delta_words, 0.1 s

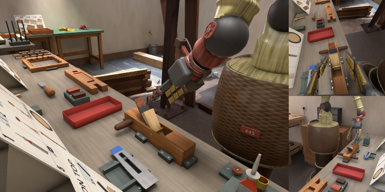R 62 263 543, -37 76 54, 85 5 52, 62. Camera 1209, 1 43 90, 100 -2 0

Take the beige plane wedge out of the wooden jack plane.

R down 20 near 14 tipaway 4 ccw 7
